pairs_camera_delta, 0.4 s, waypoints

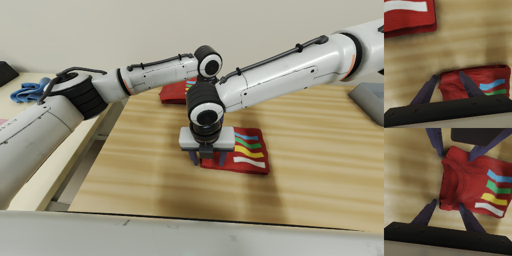R 55 112 438, 13 60 79, 99 -1 -15, 72. L 68 -5 527, 12 62 77, 99 -1 -15, 73. Base. Head 3 53. Camera 435, 0 -61 -80

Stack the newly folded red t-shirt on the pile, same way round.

R: position x=+5 y=+1 z=+0 rotation rx=+0.0 ry=+0.1 rz=-0.1 grip=-20 | L: position x=+6 y=+0 z=+1 rotation rx=+0.0 ry=+1.0 rz=-0.7 grip=-20 | base forward=+0 left=+0 turn_left=+0.0 | head pan=+0.1 tilt=-0.1
